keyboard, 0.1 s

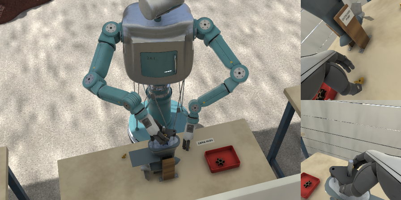R 14 1378 986, 54 83 13, 22 1 -98, 50, tips 15 14 124, 24 78 125, 6 79 125. L 141 1661 1127, 0 100 0, 22 0 97, 44, tips 15 -17 125, 24 -77 125, 7 -77 125. Base. Camera 1711, -3 75 66, 100 4 0

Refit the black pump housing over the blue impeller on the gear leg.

R> f2 x15
